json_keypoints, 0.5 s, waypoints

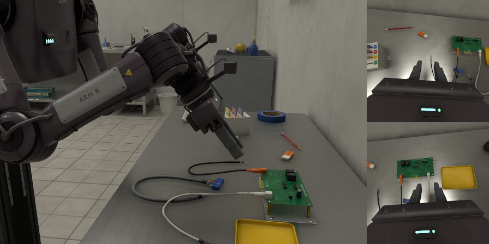R 614 -160 958, 59 5 -80, 7 -100 0, 32. L 546 110 1000, 61 4 -79, 6 -100 0, 32. Camera 640 -813 1201, -20 94 -28, 98 20 0
{"right": {"points": [542.6, -165.7, 1054.7, 611.9, -134.4, 958.3, 615.5, -186.1, 958.1]}, "left": {"points": [472.7, 105.5, 1095.1, 547.4, 84.4, 1000.0, 544.1, 136.1, 1000.1]}}

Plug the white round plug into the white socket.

{"right": {"points": [523.9, -166.2, 1076.5, 592.2, -135.4, 979.2, 595.6, -187.2, 979.0]}, "left": {"points": [472.9, 106.3, 1095.0, 547.7, 85.3, 1000.0, 544.4, 136.9, 1000.1]}}
